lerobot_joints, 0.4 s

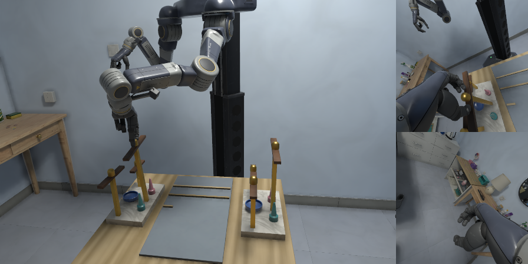R joints 86 31 -45 135 48 -113 -1, 332 -330 393, 0 0 -100, 100 0 0, 30, tips 15 24 125, 24 70 126, 7 69 125, -10 40 66, -21 39 59. L joints 37 65 -53 37 79 -109 -118, 525 319 268, 0 0 -100, 41 91 0, 37, tips 15 -21 124, 24 -73 125, 6 -73 125, -10 -40 66, -21 -39 60. Torso joints 740. Base. Camera 803 1185 605, -49 -80 -34, -84 54 -5
{"right_j1.pos": 85.8, "right_j2.pos": 30.8, "right_j3.pos": -45.4, "right_j4.pos": 135.4, "right_j5.pos": 47.9, "right_j6.pos": -112.9, "right_j7.pos": -1.4, "right_grip.pos": 32, "right_thumb_x.pos": 15.3, "right_thumb_y.pos": 23.9, "right_thumb_z.pos": 124.6, "right_index_x.pos": 23.5, "right_index_y.pos": 69.6, "right_index_z.pos": 125.6, "right_middle_x.pos": 6.5, "right_middle_y.pos": 69.0, "right_middle_z.pos": 125.1, "right_ring_x.pos": -9.6, "right_ring_y.pos": 39.9, "right_ring_z.pos": 66.1, "right_little_x.pos": -21.0, "right_little_y.pos": 39.3, "right_little_z.pos": 59.4, "left_j1.pos": 37.5, "left_j2.pos": 65.4, "left_j3.pos": -53.1, "left_j4.pos": 36.8, "left_j5.pos": 79.1, "left_j6.pos": -108.7, "left_j7.pos": -117.6, "left_grip.pos": 39, "left_thumb_x.pos": 14.9, "left_thumb_y.pos": -20.6, "left_thumb_z.pos": 124.5, "left_index_x.pos": 23.9, "left_index_y.pos": -73.2, "left_index_z.pos": 125.5, "left_middle_x.pos": 6.4, "left_middle_y.pos": -72.9, "left_middle_z.pos": 125.0, "left_ring_x.pos": -9.9, "left_ring_y.pos": -40.1, "left_ring_z.pos": 66.0, "left_little_x.pos": -21.5, "left_little_y.pos": -38.7, "left_little_z.pos": 59.8, "t1.pos": 739.7, "forward.pos": 0.0, "left.pos": 0.0, "turn_left.pos": 0.0}

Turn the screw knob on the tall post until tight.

{"right_j1.pos": 85.8, "right_j2.pos": 30.8, "right_j3.pos": -45.4, "right_j4.pos": 135.4, "right_j5.pos": 47.8, "right_j6.pos": -112.9, "right_j7.pos": -1.5, "right_grip.pos": 32, "right_thumb_x.pos": 15.3, "right_thumb_y.pos": 23.9, "right_thumb_z.pos": 124.6, "right_index_x.pos": 23.5, "right_index_y.pos": 69.7, "right_index_z.pos": 125.6, "right_middle_x.pos": 6.5, "right_middle_y.pos": 68.9, "right_middle_z.pos": 125.1, "right_ring_x.pos": -9.7, "right_ring_y.pos": 39.8, "right_ring_z.pos": 66.1, "right_little_x.pos": -21.6, "right_little_y.pos": 39.3, "right_little_z.pos": 59.5, "left_j1.pos": 37.4, "left_j2.pos": 65.1, "left_j3.pos": -53.2, "left_j4.pos": 36.5, "left_j5.pos": 78.9, "left_j6.pos": -108.2, "left_j7.pos": -118.0, "left_grip.pos": 32, "left_thumb_x.pos": 14.9, "left_thumb_y.pos": -26.6, "left_thumb_z.pos": 124.5, "left_index_x.pos": 23.9, "left_index_y.pos": -68.2, "left_index_z.pos": 125.5, "left_middle_x.pos": 6.4, "left_middle_y.pos": -68.9, "left_middle_z.pos": 125.0, "left_ring_x.pos": -9.9, "left_ring_y.pos": -40.6, "left_ring_z.pos": 66.4, "left_little_x.pos": -21.3, "left_little_y.pos": -38.6, "left_little_z.pos": 59.8, "t1.pos": 739.7, "forward.pos": 0.1, "left.pos": -0.1, "turn_left.pos": 0.0}
